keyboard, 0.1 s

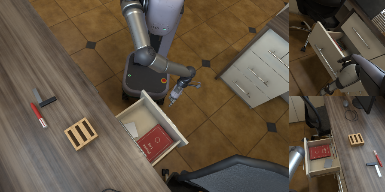R 283 938 394, 4 100 -6, -63 -2 -78, 59, tips 12 -9 104, 13 88 104, 5 36 62, -8 34 56. Camera 1086, 10 91 40, 99 -11 0

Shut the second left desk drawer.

> a2 f20 s1 q1
